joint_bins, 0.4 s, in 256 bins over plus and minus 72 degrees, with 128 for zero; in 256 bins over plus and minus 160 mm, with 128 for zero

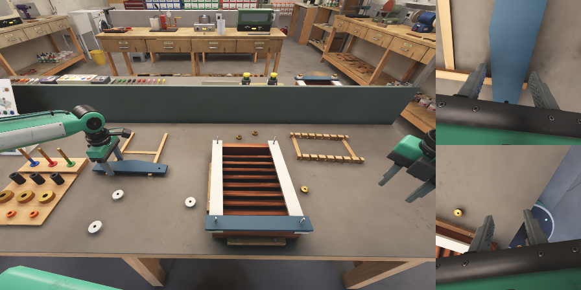R joints 117 73 -107 123 -79 93 -86, 453 -361 179, 1 -1 -100, -71 -71 0, 45. L joints 107 74 -121 104 91 -74 -55, 520 478 26, 0 -1 -100, -99 -12 0, 65. Torso joints 605. Base. Head 10 42. Camera 136 15 542, 73 13 -67, 17 -99 0

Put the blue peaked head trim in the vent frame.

128 128 128 128 128 128 128 104 128 128 128 128 128 128 128 44 128 128 128 128 128 128
